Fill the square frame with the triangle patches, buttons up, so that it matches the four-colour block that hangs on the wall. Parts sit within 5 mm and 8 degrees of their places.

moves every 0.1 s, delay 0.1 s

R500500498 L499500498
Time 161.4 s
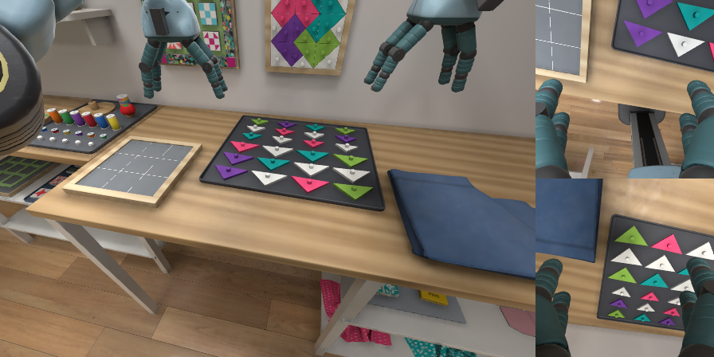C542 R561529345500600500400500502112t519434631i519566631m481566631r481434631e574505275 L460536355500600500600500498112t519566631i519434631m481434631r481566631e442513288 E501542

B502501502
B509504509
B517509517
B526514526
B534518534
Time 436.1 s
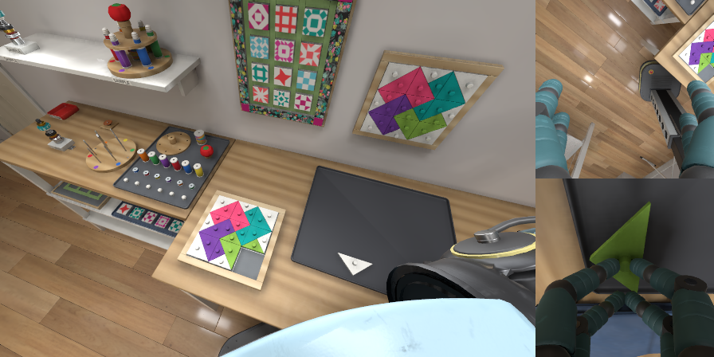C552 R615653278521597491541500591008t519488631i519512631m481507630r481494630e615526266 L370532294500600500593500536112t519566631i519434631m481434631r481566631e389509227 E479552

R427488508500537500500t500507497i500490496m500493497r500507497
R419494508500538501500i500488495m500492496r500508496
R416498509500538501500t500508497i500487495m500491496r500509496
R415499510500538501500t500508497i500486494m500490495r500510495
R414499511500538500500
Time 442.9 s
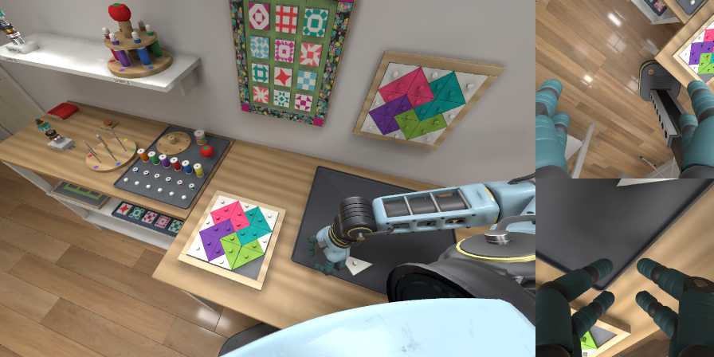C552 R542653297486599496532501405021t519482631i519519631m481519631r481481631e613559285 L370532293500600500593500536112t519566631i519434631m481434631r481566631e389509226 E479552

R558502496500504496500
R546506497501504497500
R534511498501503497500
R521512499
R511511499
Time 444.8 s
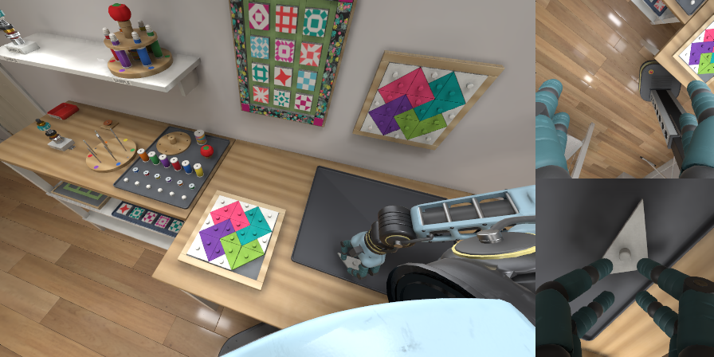C552 R560660297490599497528500404021t519482631i519519631m481519631r481481631e616551281 L370532294500600500593500536112t519566631i519434631m481434631r481566631e389509226 E479552

R500509499
Ri500496500r500504500
Rt500504500i500496500m500496500r500504500
Ri500496500m500496500r500504500
R500500499t500504500i500496500r500504500
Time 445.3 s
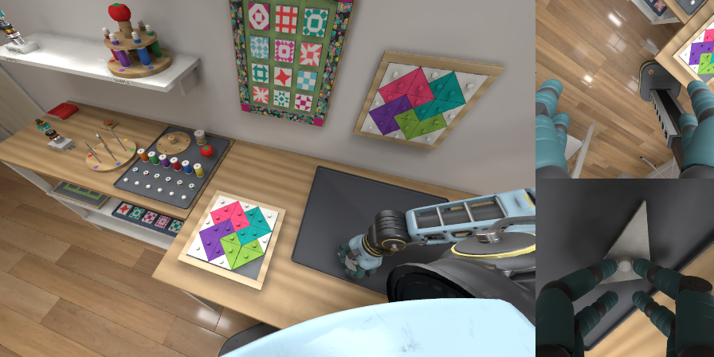C552 R560663296490599497528500404011t519487631i519514631m481514631r481487631e616553281 L370532293500600500593500536112t519566631i519434631m481434631r481566631e389509226 E479552

Rt500499500i500501500m500496500r500504500
Ri500501500m500496500r500504500
Rr500504500
Rm500496500r500504500
Rm500496500r500504500
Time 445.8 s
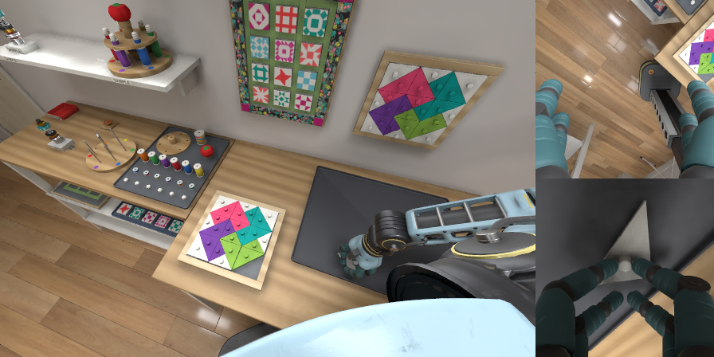C552 R560663296490599497528500404012t519486631i519515631m481509631r481492631e616553281 L370532293500600500593500536112t519566631i519434631m481434631r481566631e389509226 E479552

hold
Ri500498499m500499499r500501499
Rt500503500i500496500m500497500r500503500
Rt500504500i500495500
Rt500500501i500499500m500498500r500501500
Rt500502499i500495498m500495497r500505497
Rt500505497i500490495m500490495r500510494
R500497499t500508496i500487494m500488493r500513493
R500490499i500488495
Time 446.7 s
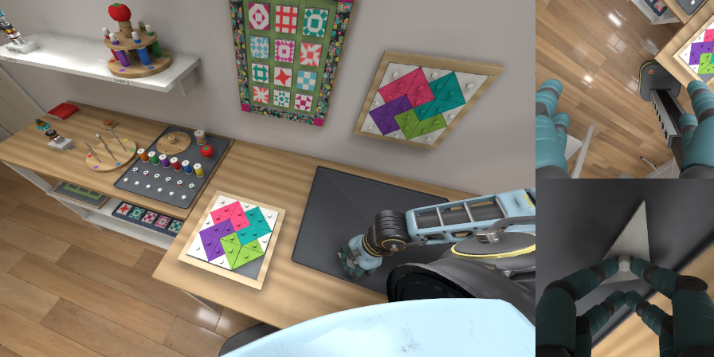C552 R560663296490599497528500404008t519488630i519512630m481506631r481495631e616553281 L370532293500600500593500536112t519566631i519434631m481434631r481566631e389509226 E479552

R496482499500499500500t500508497m500488494r500513494
R489475498500495500500
R476472496500490500500
R462473495500486500500
R447479494500483500500
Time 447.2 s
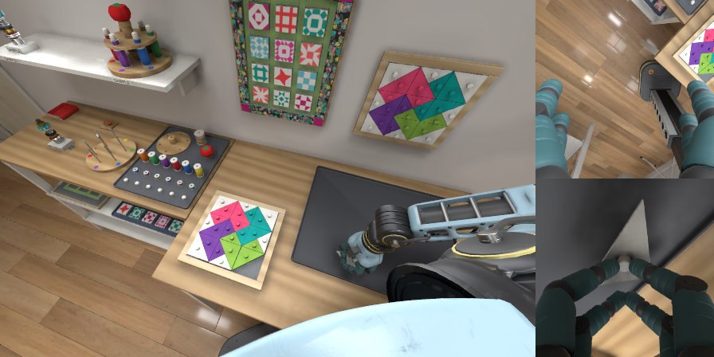C552 R556655296490599497533500406007t519488630i519512631m481506630r481495631e616551281 L370532293500600500593500536112t519566631i519434631m481434631r481566631e389509226 E479552

R436487494500481500500
R429494493500480500500e470562536
R426497493500480500500
R424498493500480501500
R424499493500480501500
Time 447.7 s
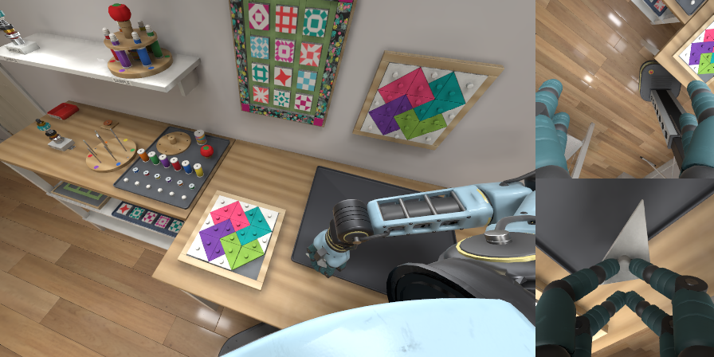C552 R530651294492599494557500418007t519488630i519512631m481506630r481495631e604574294 L370533294500600500593500535112t519566631i519434631m481434631r481566631e389509226 E479552

R424499492500480501500
R424499492501480501500
R427498492501480501500
R432498493501480501500
R442500494500481501500
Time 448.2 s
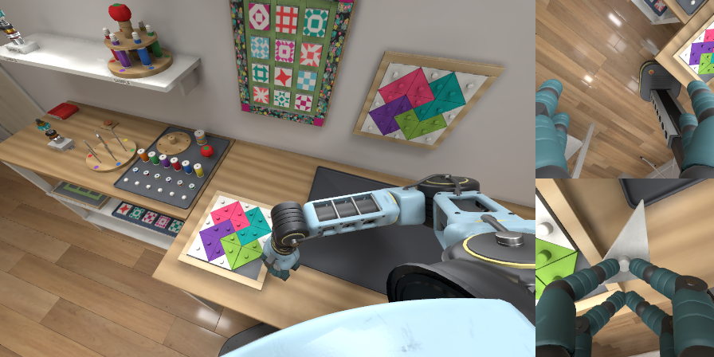C552 R497651291494599492579500439007t519488630i519512631m481506630r481495631e576592305 L370533293500600500593500535112t519566631i519434631m481434631r481566631e389509226 E479552

R456505495500484501500
R471511496500488501500
R485517497501493501500
R494517498
R499512499
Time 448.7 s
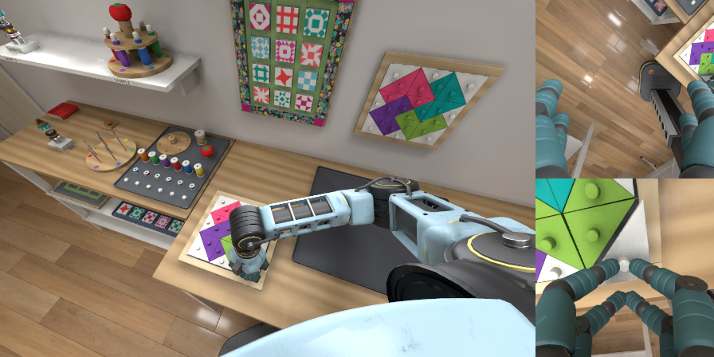C552 R485655290495599491588500452007t519488630i519512631m481506630r481495631e563596306 L370533293500600500593500536112t519566631i519434631m481434631r481566631e389509226 E479552

R501506500
hold
R502500500500500500500
hold
R501500499
R501501499500501499500
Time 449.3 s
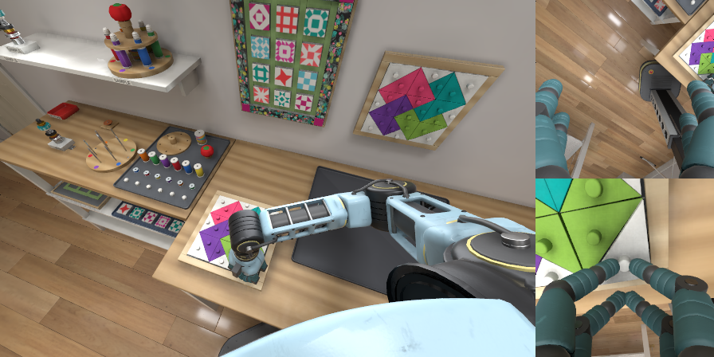C552 R485657290495599491588500453007t519488630i519512631m481506630r481495631e563596306 L370533293500600500593500536112t519566631i519434631m481434631r481566631e389509226 E479552

R501503498499501498500
R501505498499501498500
R501507499
R501507499
R501505499t500506498i500490496m500490496r500510495
